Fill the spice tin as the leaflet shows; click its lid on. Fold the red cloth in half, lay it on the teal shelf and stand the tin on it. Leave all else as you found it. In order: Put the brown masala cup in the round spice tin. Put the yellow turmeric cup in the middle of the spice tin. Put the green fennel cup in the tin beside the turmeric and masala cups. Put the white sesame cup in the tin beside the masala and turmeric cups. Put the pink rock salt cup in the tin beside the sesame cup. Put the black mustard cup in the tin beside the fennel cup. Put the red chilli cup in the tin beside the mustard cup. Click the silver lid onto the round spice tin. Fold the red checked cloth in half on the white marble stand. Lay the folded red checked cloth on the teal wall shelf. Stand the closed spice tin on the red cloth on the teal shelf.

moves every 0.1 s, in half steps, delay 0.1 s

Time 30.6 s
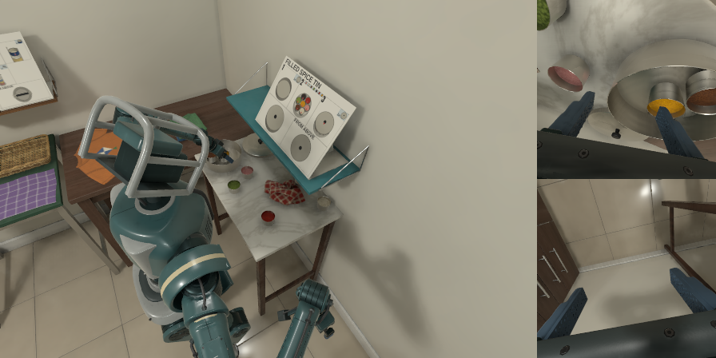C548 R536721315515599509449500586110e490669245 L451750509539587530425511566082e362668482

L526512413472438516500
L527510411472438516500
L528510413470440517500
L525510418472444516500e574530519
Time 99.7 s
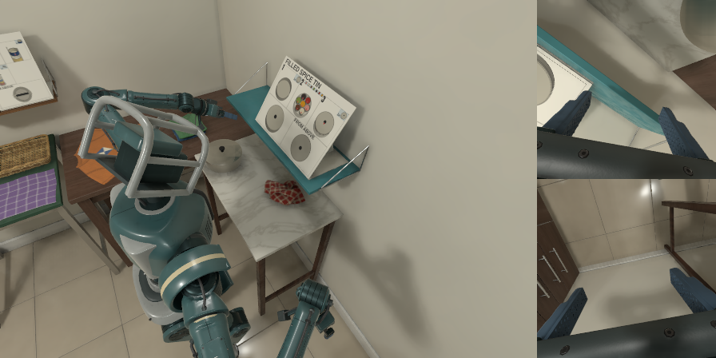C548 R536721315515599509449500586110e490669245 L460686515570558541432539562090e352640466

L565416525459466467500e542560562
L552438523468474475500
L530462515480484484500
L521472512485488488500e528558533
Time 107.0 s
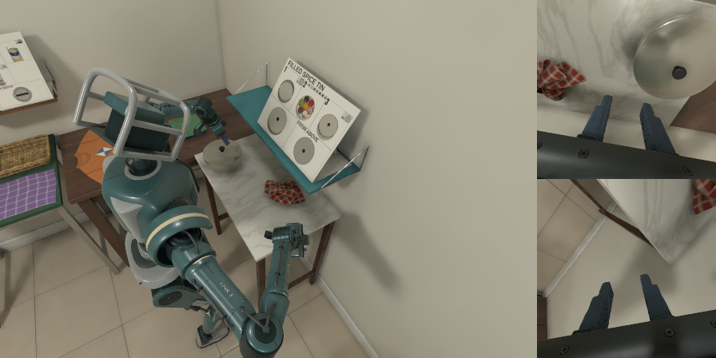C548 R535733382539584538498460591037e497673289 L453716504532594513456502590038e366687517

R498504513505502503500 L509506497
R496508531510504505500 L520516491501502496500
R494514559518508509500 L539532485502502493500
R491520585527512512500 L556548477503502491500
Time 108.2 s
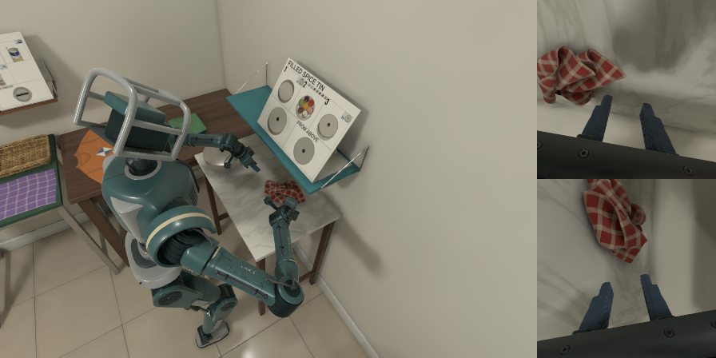C548 R529746436533559573536420548037e512696320 L491745489553583514464507593038e391715507

R495514567522512509500e463586542 L542538482501504491500
R499508540515508506500e467560528 L528522489
R501502516e480530511 L513508496501500497500
Re494510500
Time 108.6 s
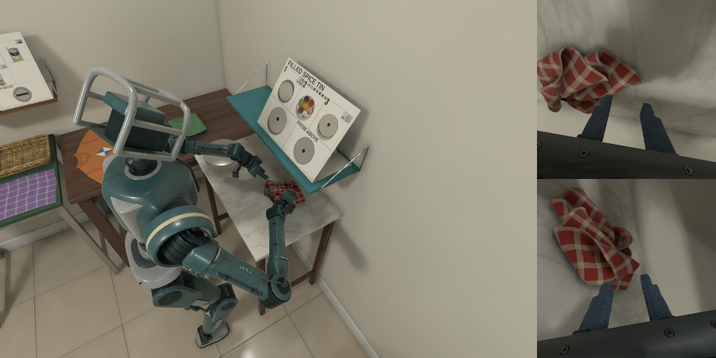C548 R528749449535551579545417533037e506714331 L500752485558580514466508594038e396721502

hold
hold
hold
hold
R504508507501496502500 L501504502499500503500
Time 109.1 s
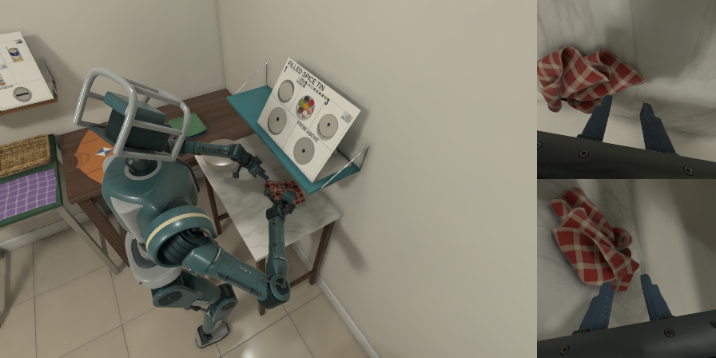C548 R528749449535550579544417533037e505715331 L500752485558580514466508594038e397721502

R510516516503492503500 L504510505500496506500
R513524525504486505500 L506520506500492513500
R515528531503484508500 L507528508498490518500
R515524531502490506500 L508532510497488522500
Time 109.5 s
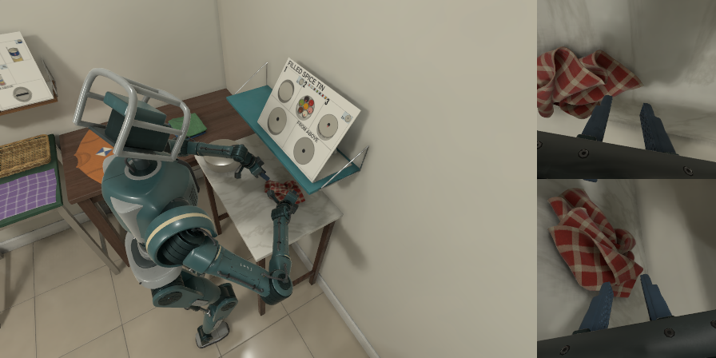C548 R531753453527550582544418535037e507714333 L501755486552584516462506592038e399722501

R512520530 L508532510499488522500
R510518528 L506530506499490517500
R508514529 L504528505500492513500
R507514527 L501526502
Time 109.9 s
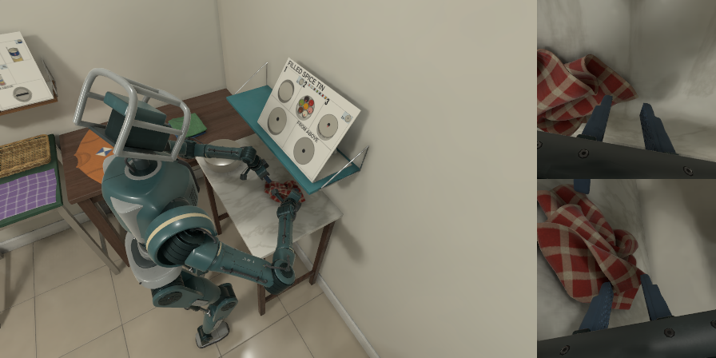C548 R533757460524550583545418536037e509712341 L502762488538591519454501589038e407722498

R505510521 L501520502
R504506511 L500512500498500501500
R501502504
L500500500500500500500
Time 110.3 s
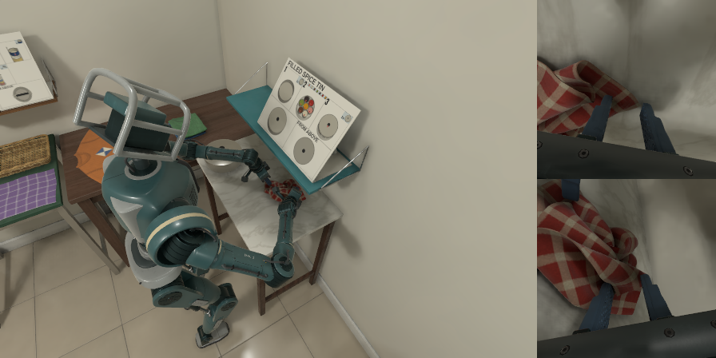C548 R534759464524550583545418536037e509713346 L502766488536591519453501588038e409723496

R500500500500498500490
R500500500500498500490
R500500500500500500490
R500500500500500500490
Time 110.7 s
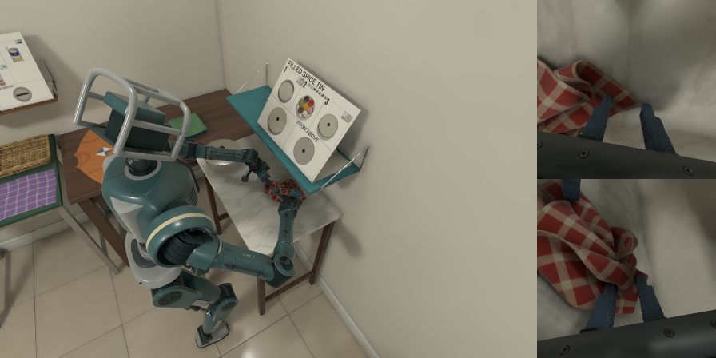C548 R534759464523550584544418537027e509712346 L502766488536591519453500588038e409723496

R500500500500500500490
R500500500500500500491
R500500500500500500493
hold
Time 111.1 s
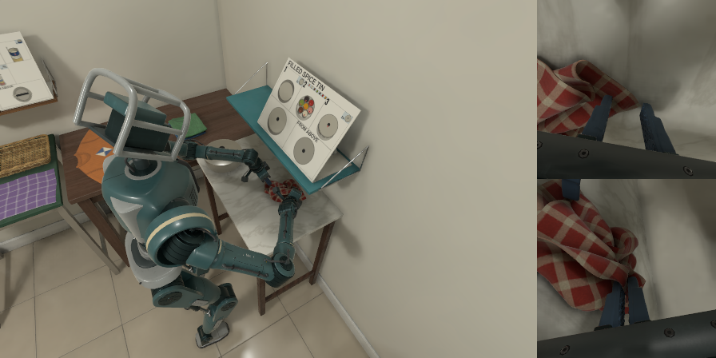C548 R534759464523550584544418536003e509712346 L502766488536591519453500588038e409723496

R500500500500500500495
hold
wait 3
L502504499
L503506501
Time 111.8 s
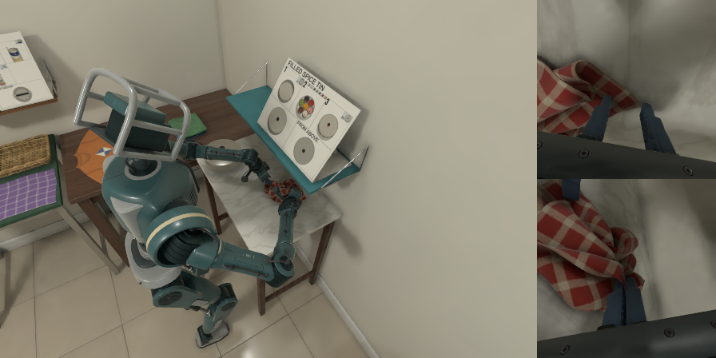C548 R534759464523550584544418536002e509712346 L502766488536591519453500588038e409723496

L503506501
L501504502
L501506502
R500500500 L501506502500500500462
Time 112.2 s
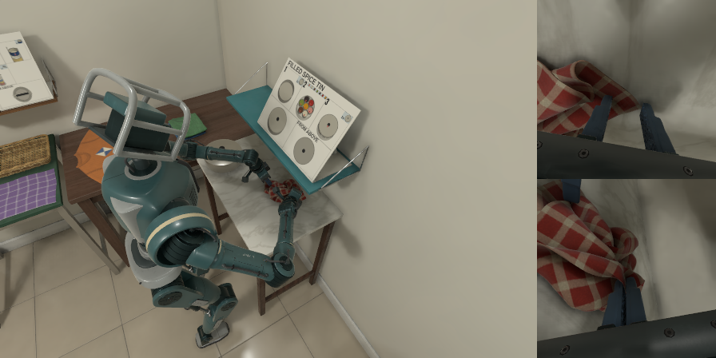C548 R534759464523550584544418536002e509712346 L503767488537591519453501588038e409723496

hold
hold
hold
hold
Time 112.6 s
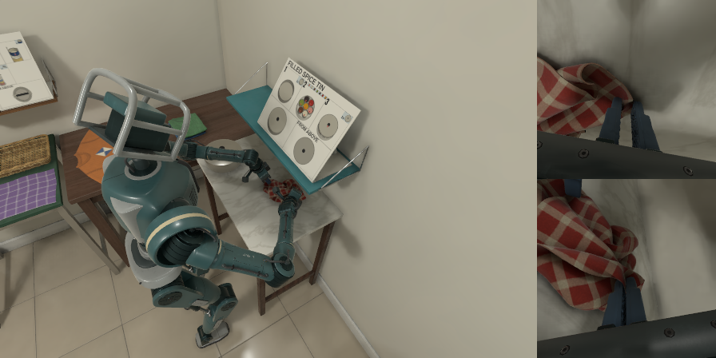C548 R534759464523550584544418536002e509712346 L503767488537591519453501588010e409724496

L498508501
hold
hold
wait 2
R499496498499502498500 L496496501502500499500
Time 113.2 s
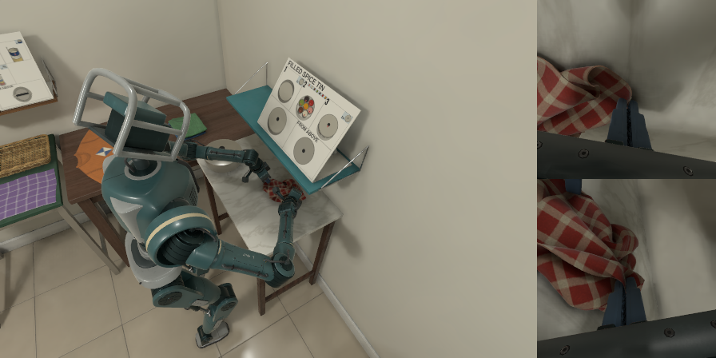C548 R534759464523550584544418536002e509712346 L503766488537591519453501588002e409724496

R499488496498502494500 L490482501503498497500
R497478491496502489500e500498487 L485460501505496490500
R495468485494502483500 L482442502505494484500
R492458477493504479500 L477430508502484474500
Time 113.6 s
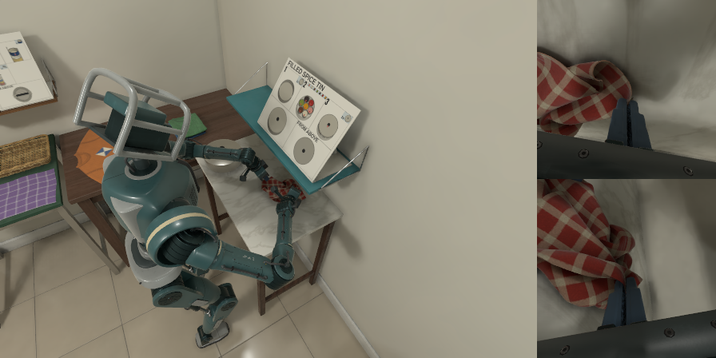C548 R534756462527550582540416538002e509713345 L501761489541588522451501587002e406723497

R490454470492508477500 L479426511497472467500
R485452461492514477500 L482430515494466462500
R483452449495518479500 L485434518490462459500
R480452441498520482500e486510458 L485436520489462460500
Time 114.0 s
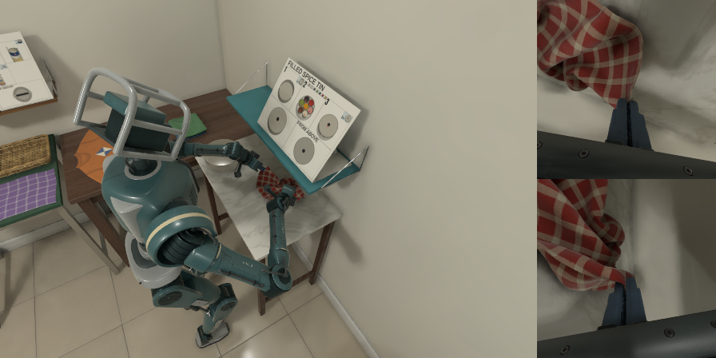C548 R531745455542549577529413540002e507715338 L496745491557577530437518575002e397724499

R482452439501522483500 L488436521486464458500
R491448442501522485500 L492440522482468460500
R501444445499524485500 L497442522478470459500e473510490
R514438453499524485500 L500442525475472458500
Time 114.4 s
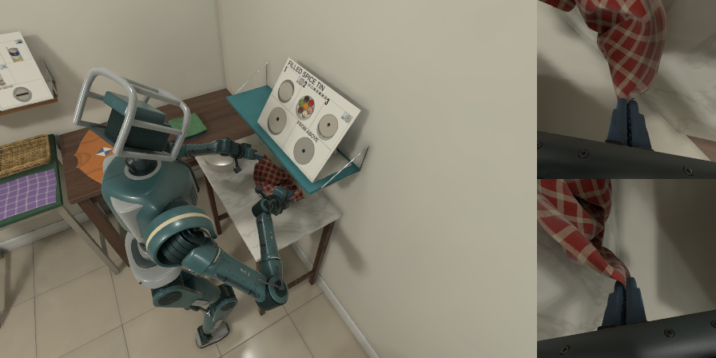C548 R528734441559543568524410536002e504717330 L494732496570561537430548553002e389727497

R523436463499522485500e510488499 L500442525475474458500
R533432466499522485500e516482503 L500444525475474456500
R536432469500520487500e515482506 L502444525475474456500
R533438474501518489500e513484508 L499448523476476460500
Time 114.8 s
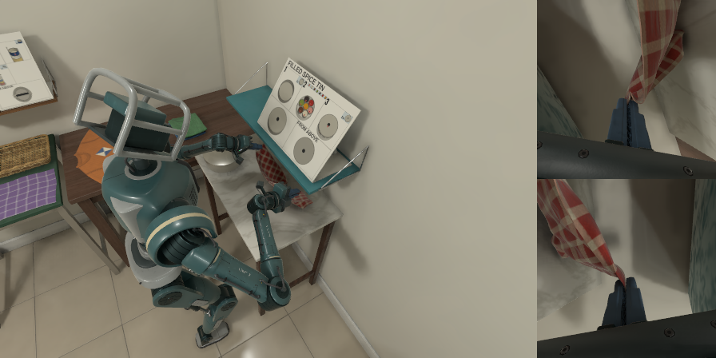C548 R533720433574536557520408532002e505714329 L494719501579545542442577527002e384730493

R528448478501516491500e511486509 L499454522478480465500
R518462485500512494500 L499466517485486475500
R511476490501508496500 L499480511490490484500
hold
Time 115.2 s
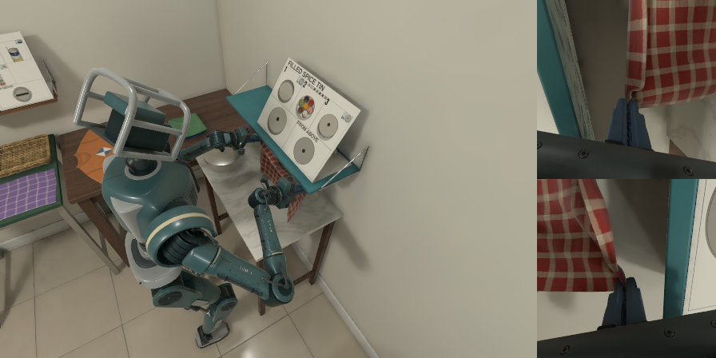C548 R538709428581532549518406530002e508711330 L493710505582533547459591509002e385734487

R502498499499500498500 L500498500
R500500500
hold
hold
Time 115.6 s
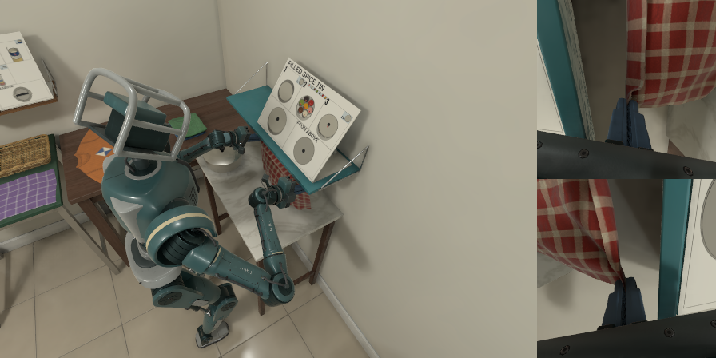C548 R539709428582531548518406530002e508711330 L493710506582532547461592507002e385735486

hold
hold
hold
hold
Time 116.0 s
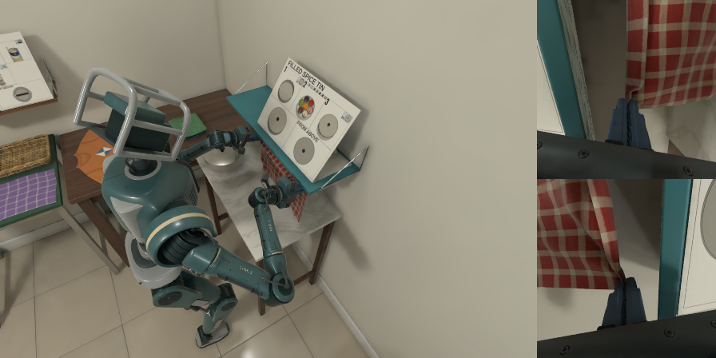C548 R539709428582531548518406530002e508711330 L493710506582532547461592507002e385735486

hold
hold
hold
hold
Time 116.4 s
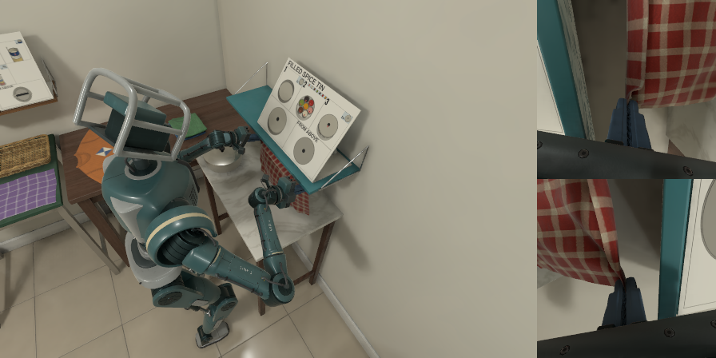C548 R539709428582531548518406530002e508711330 L493710506582532547460592507002e385735486

hold
hold
hold
hold
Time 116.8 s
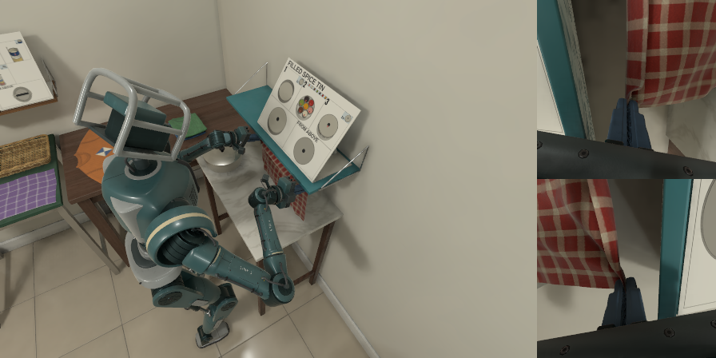C548 R539709428582531548518406530002e508711330 L493710506582532547460592507002e385735486

hold
hold
hold
hold
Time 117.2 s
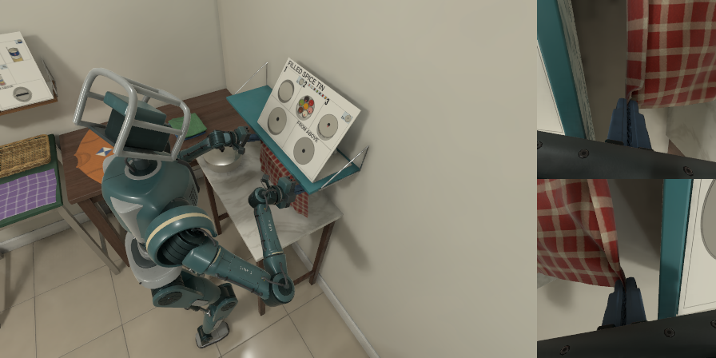C548 R539709428582531548518406530002e508711330 L493710506582532547460592507002e385735486

hold
hold
hold
hold
